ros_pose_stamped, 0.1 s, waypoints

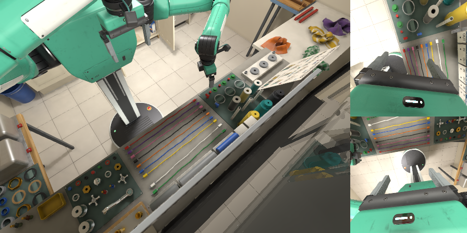R 345 48 572, 0 0 -100, 0 -100 0, 110. L 429 370 289, 3 21 -98, 90 -44 -7, 110. Base. Camera 756 -107 923, -35 28 -89, 63 78 0
right_pose: {position: {x: 0.3446, y: 0.0484, z: 0.5719}, orientation: {x: 1.000, y: 0.000, z: -0.001, w: 0.001}}
right_gripper: {position: 0.1100}
left_pose: {position: {x: 0.4289, y: 0.3697, z: 0.2885}, orientation: {x: -0.846, y: -0.523, z: -0.068, w: 0.083}}
left_gripper: {position: 0.1100}
base: {forward: 0.0000, left: 0.0000, turn_left: 0.000}

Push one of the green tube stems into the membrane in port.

right_pose: {position: {x: 0.3442, y: 0.0481, z: 0.5722}, orientation: {x: 1.000, y: 0.000, z: -0.001, w: 0.001}}
left_pose: {position: {x: 0.4424, y: 0.3592, z: 0.2780}, orientation: {x: -0.832, y: -0.532, z: -0.116, w: 0.110}}
base: {forward: -0.0003, left: -0.0001, turn_left: 0.000}
